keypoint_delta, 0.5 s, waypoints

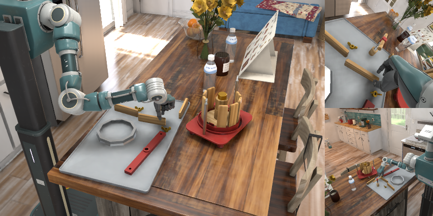R -17 844 1196, 0 100 2, 32 -2 95, 11, tips 15 28 125, 15 65 125, 7 43 74, -10 40 66, -21 39 59. Base. Camera 904, -1 56 83, 100 2 0

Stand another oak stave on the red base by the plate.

R502531502500499502497500493t500500500i500499500m500500500r500500500l500500499 B500500500
